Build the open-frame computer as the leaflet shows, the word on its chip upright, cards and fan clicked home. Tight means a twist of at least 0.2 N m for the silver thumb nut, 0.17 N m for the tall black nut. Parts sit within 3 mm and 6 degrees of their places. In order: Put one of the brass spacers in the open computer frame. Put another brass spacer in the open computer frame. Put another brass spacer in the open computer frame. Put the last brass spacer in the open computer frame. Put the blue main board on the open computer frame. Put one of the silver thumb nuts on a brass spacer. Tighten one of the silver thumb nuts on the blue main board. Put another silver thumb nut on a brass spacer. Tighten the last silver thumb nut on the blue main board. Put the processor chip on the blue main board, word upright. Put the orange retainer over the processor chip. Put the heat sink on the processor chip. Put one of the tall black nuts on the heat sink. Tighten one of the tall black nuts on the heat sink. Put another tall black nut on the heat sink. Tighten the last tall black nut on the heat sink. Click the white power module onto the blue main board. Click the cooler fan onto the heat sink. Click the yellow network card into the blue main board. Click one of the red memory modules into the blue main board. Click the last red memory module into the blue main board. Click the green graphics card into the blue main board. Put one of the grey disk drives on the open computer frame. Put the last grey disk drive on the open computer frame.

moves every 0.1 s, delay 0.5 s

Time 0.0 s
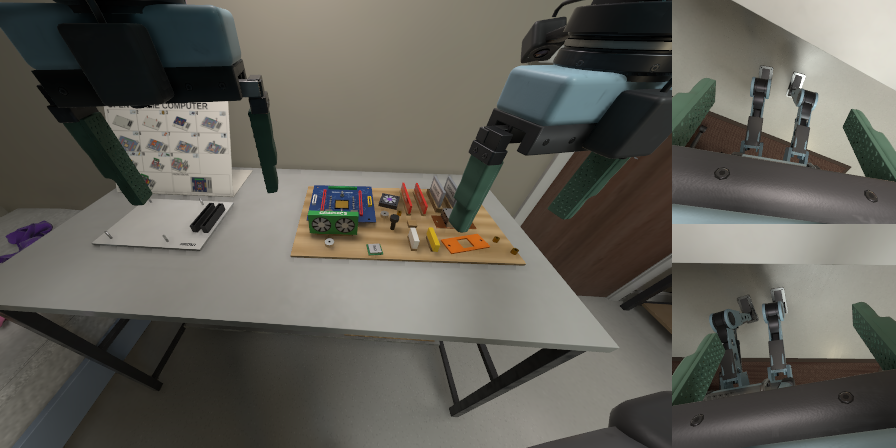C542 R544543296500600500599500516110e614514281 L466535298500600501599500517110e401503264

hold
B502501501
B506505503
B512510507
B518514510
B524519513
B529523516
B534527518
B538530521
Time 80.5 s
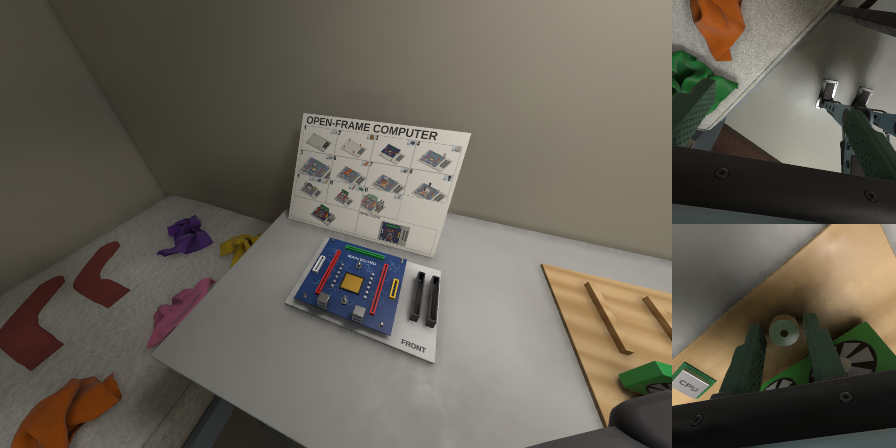C542 R620611261500600500432500573029e635549186 L374592265500600500599500517110e355548192

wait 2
R500492500
R500482500
R500471500
R499462501e501498502
R498455503500497501500e503499507
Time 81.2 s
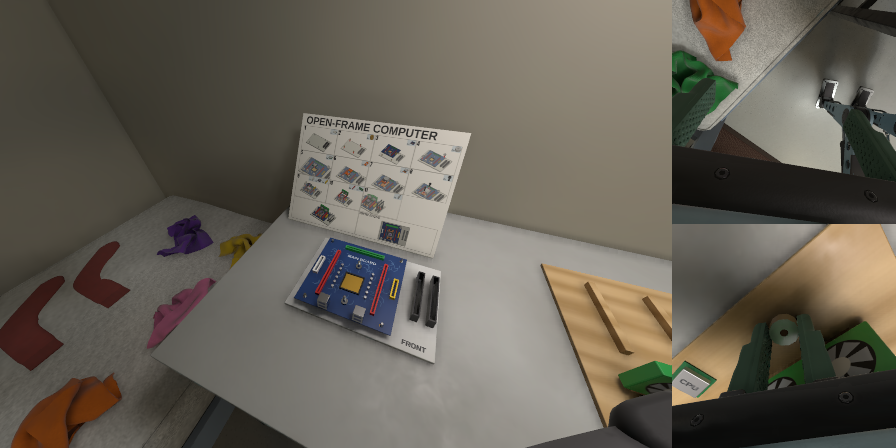C542 R620611261500600500432500573024e635549186 L374592265500600500599500517110e355548192

R495454509500493501500e507489515
R486466524500489500500e514481535
R477481538500486500500e519487554
R469493544499484501500e519497565
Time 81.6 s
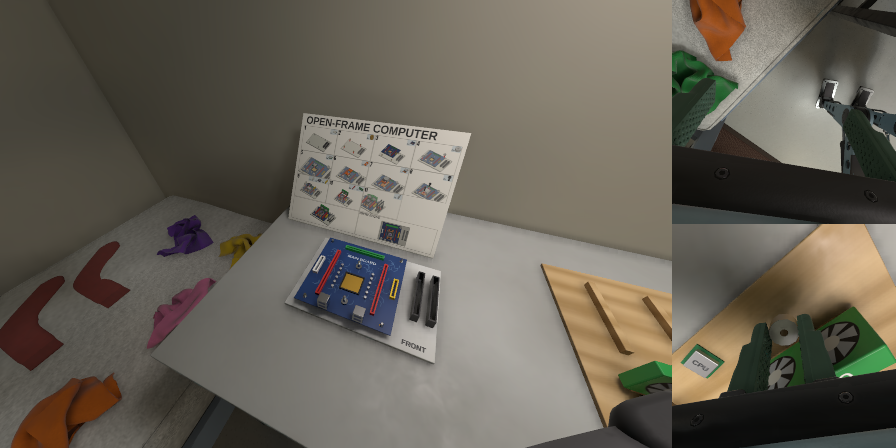C542 R620599261501600500432500573024e635547186 L374592265500600500599500517110e355548192

R465499542500484500500e514503566
R461502538501485500500
R458502534501485500500
R455502530500484501500
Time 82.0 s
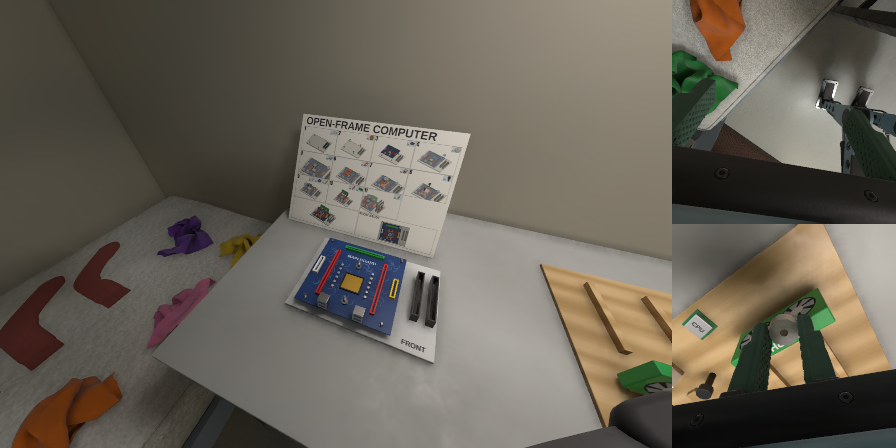C542 R614584271500600500422500562024e641542200 L374592265500600500599500517110e355548192

R453502527500484501500
R451502524500485500500
R450502522500485500500
R449502520500484500500e476506559
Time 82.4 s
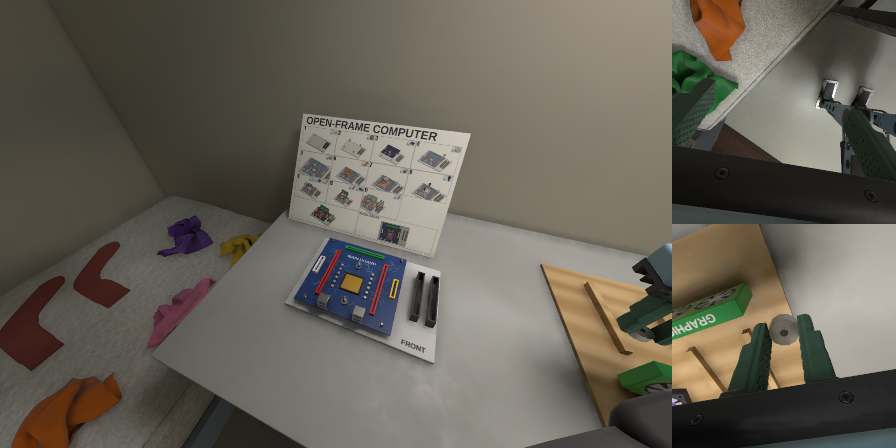C542 R598584288501600500409501542024e645544229 L374592265500600500599500517110e355548192

R448502517501484500500
R448501515501485500500
R447502513500485501500
R448503512500484501500
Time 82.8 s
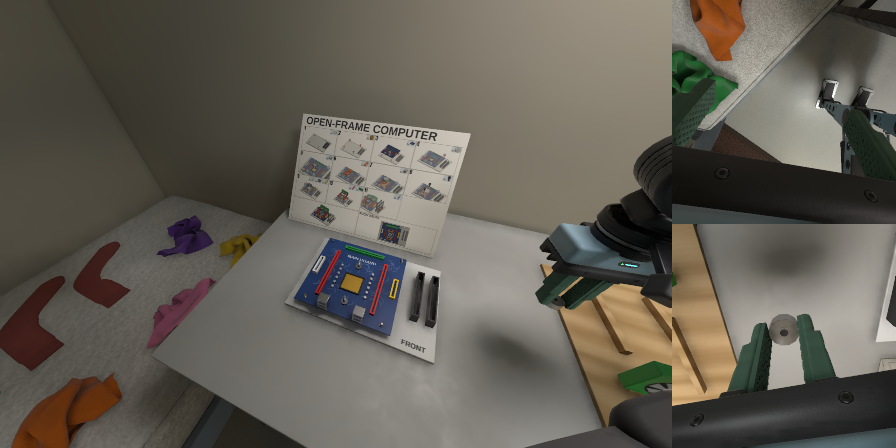C542 R577585299500600499402501520024e639549258 L374592265500600500599500517110e355548192

R448502511500484501500
R447502509500485500500e454497536
R446502507500485500500e455494531
R446502507501484501500e455490526
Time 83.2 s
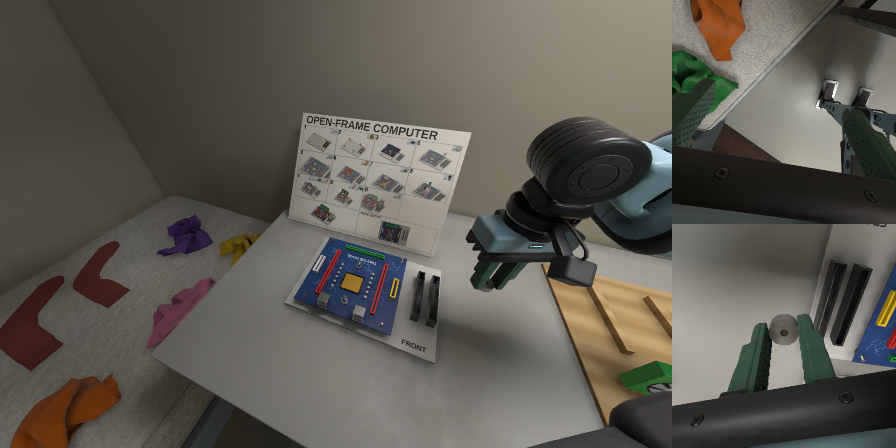C542 R554585306500600500400500496024e624550281 L374591265500600500599500517110e355548192

R446502506501484501500e454487522
R446501505500485500500e450491520
R446502504500485500500e450496516
R447503503500484501500
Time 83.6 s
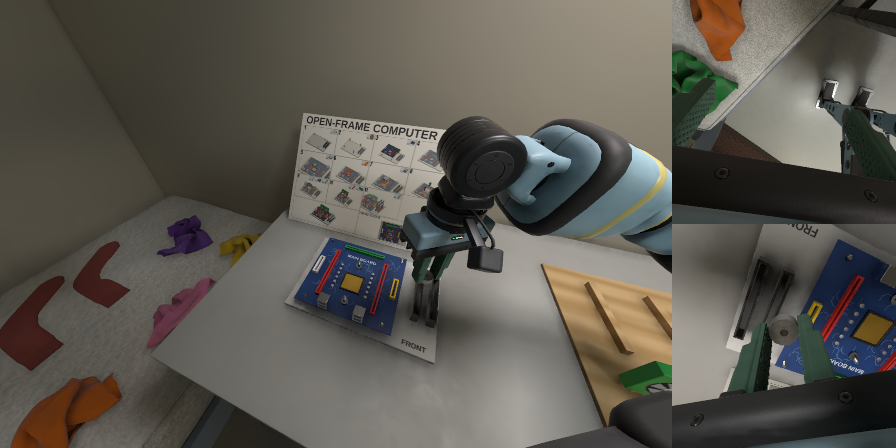C542 R531587310501600499404500472024e604550298 L374592265500600500599500517110e355548192

R449503503501484501500
R454508501500485500500
R460509501500485501500
R471513501500485501500
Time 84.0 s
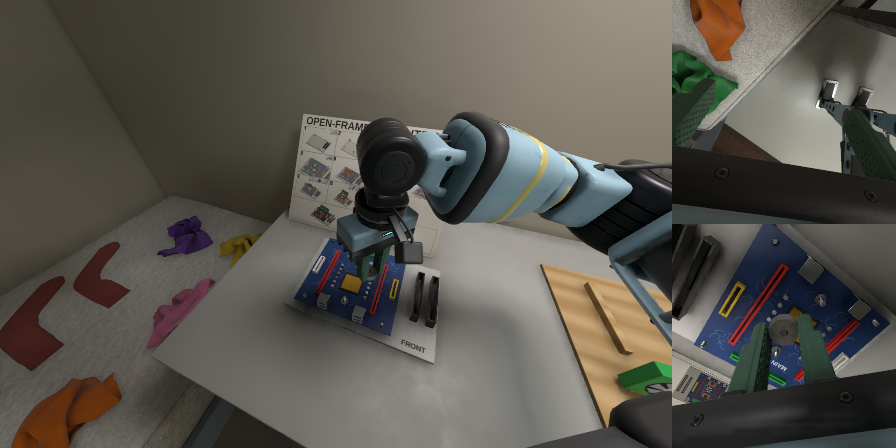C542 R508588313501600499413500450024e582546307 L374592265500600500599500517110e355548192

R481516501501486501500
R491515500501490500500
R497511500500495500500
R500506500
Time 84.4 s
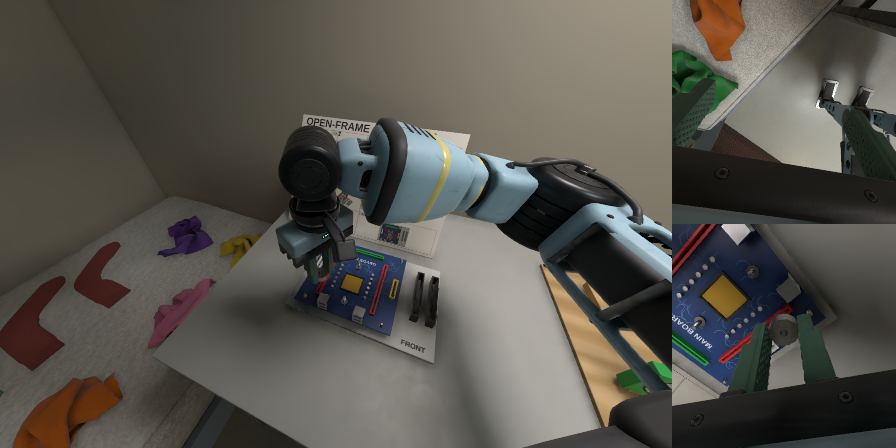C542 R487591314501600499427500431024e562548309 L374593265500600500599500517110e355548192

R501503500
R500502500
R500501500
hold
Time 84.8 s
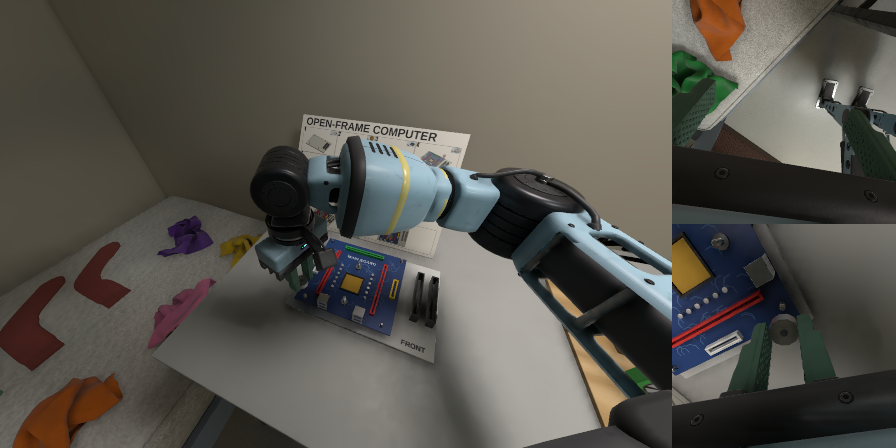C542 R482597314500600500439500421024e557551309 L374593265500600500599500517110e355548192

hold
hold
R501504500
R501508500
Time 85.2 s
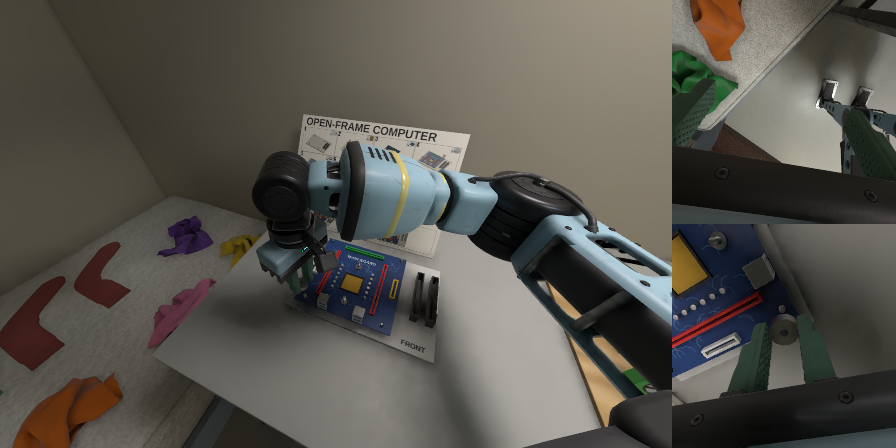C542 R482598314500600500439500421024e557552309 L374593265500600500599500517110e355548192

R501510500
R501509501e502500501
R501509501e501500501
R500507500e501503500
R500506500
R500507500
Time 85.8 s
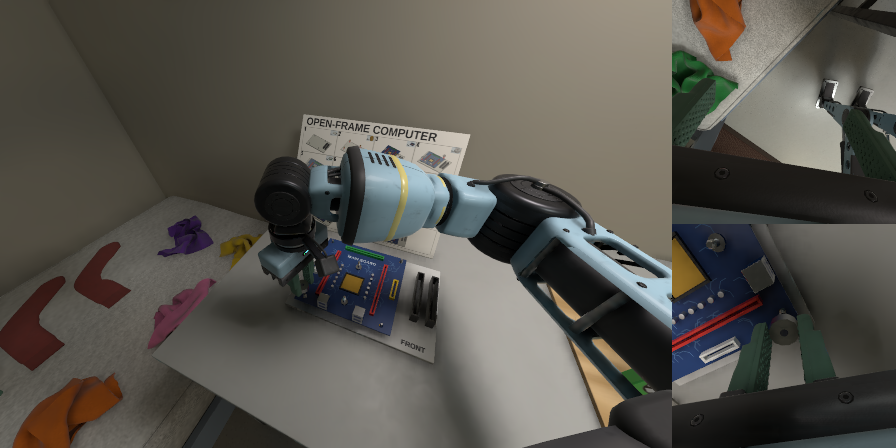C542 R482601314500600500439500421024e558553309 L374593265500600500599500517110e355548192

R500506500
R500504500
R500503500
R500502500
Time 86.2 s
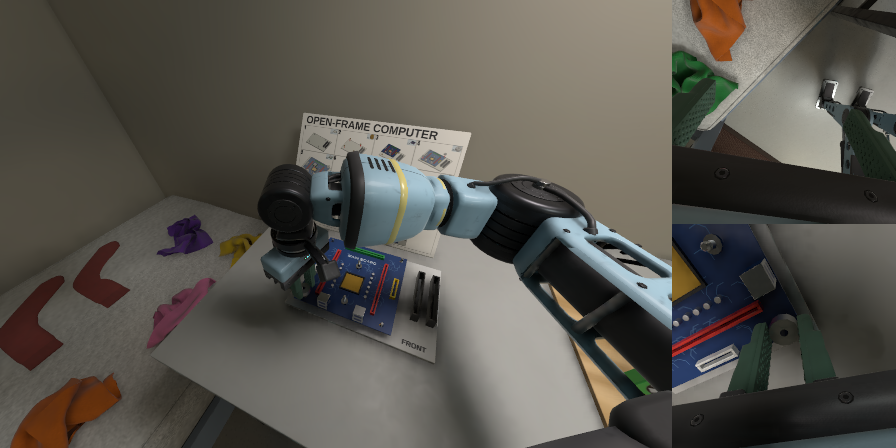C542 R482603314500600500439500421024e558553309 L374592265500600500599500517110e355548192

hold
hold
R500501500500522500500
R500501500500544500500
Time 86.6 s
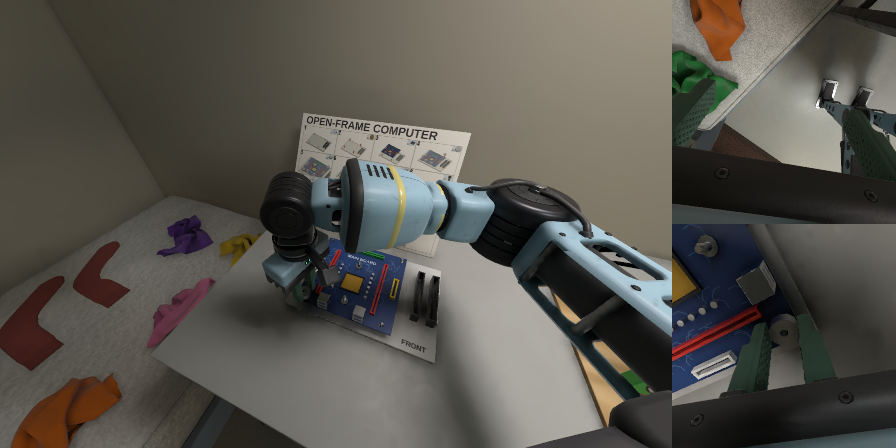C542 R482605314500600500439500421024e558554309 L374592265500600500599500517110e355548192

R500501500500553500500
R500501500500553499500e499500500
R500501500500553499500
R500501501500553500500
R500501501500553499500
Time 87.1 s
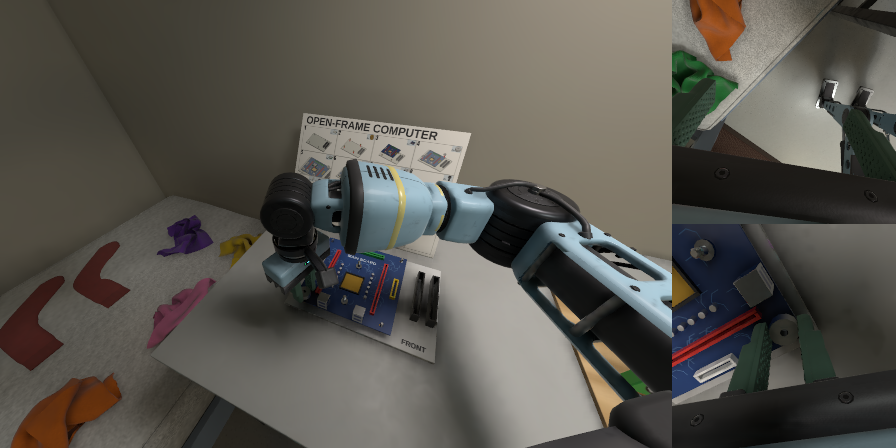C542 R482606314500600500423500436024e558555309 L374592265500600500599500517110e355548192

R501501501500553499500
R501501500500553499500e500503499
R501501500500553499500
R501501500500553499500
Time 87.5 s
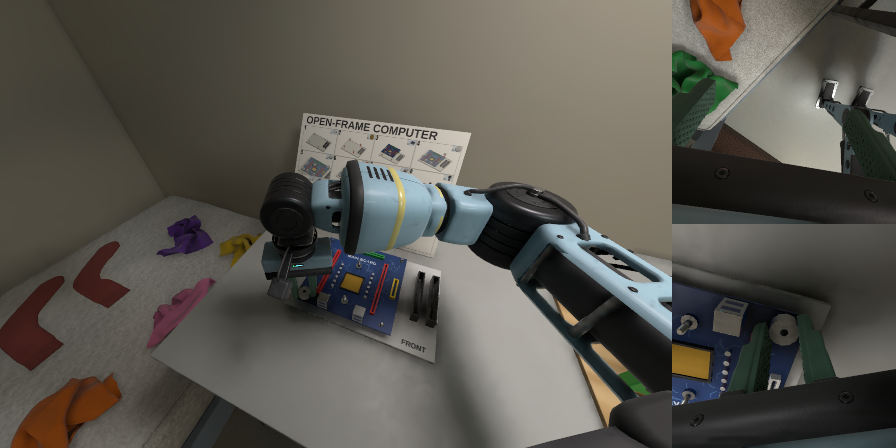C542 R482605314500600500401500511024e558556309 L374592265500600500599500517110e355548192

R501501500500553499500e499502500
R501501500500554499500
R501501500500553499500
R501501500500553499500
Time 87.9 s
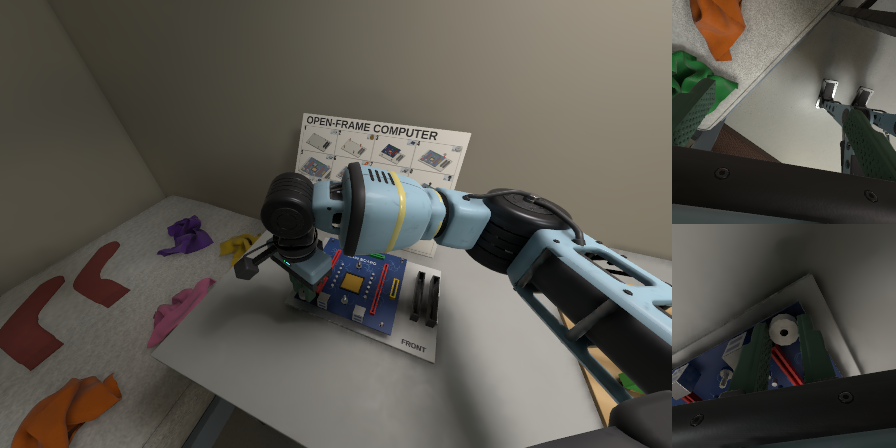C542 R482606314500600500438500579024e558559308 L374592265500600500599500517110e355548192

R501501499500553499500e499502500
R501501499500553500500
R501501499500553500500
R501501499500553499500
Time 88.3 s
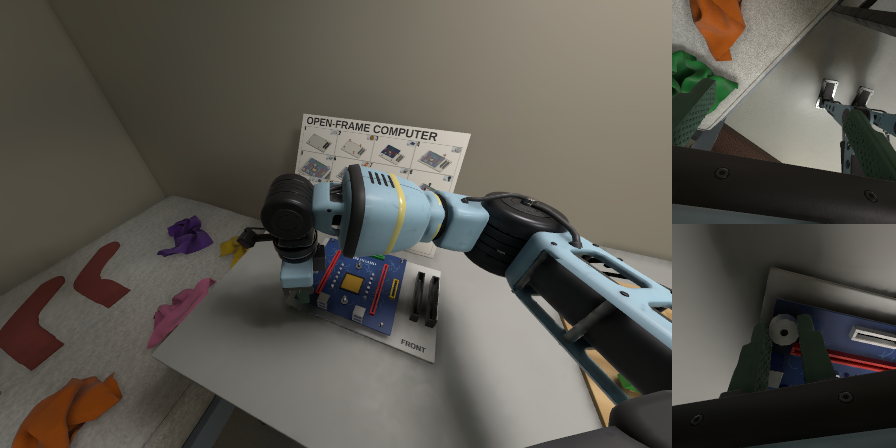C542 R482606314500600500514500599024e558560308 L374592265500600500599500517110e355548192

R501501499499553499500
R501501499499553500500e499504499
R500501499500553500500
R500501499500553499500e500495501
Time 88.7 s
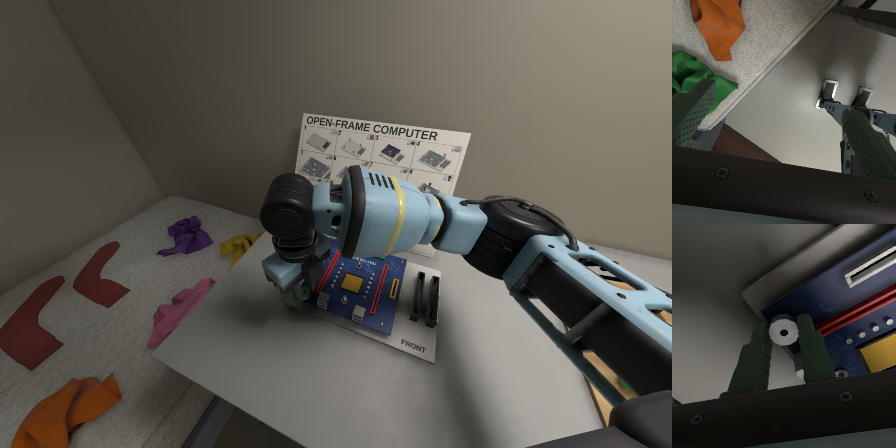C542 R482606314500600500581500559024e558562308 L374592265500600500599500517110e355548192

R500501499500553499500e501494501
R500501499500552500500
R500501499500549500500e499502500
R500501499499531500500
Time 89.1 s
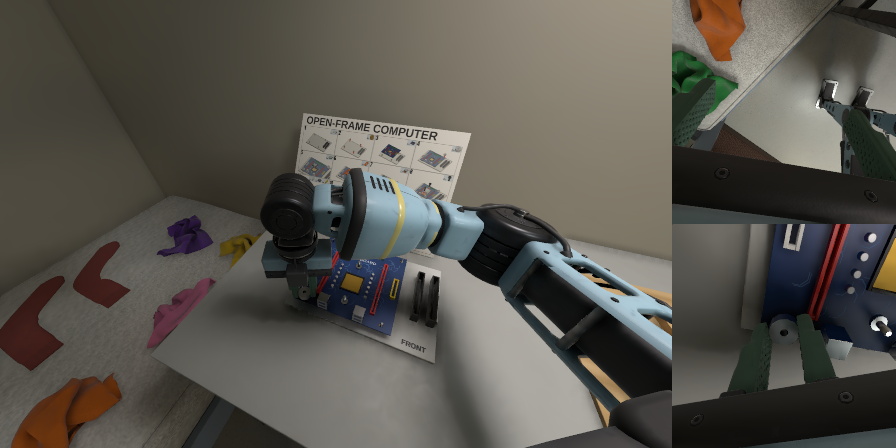C542 R482606314500600500599500483024e557564307 L374592265500600500599500517110e355548192

R500501499499511500500
hold
hold
R500501499500500499510
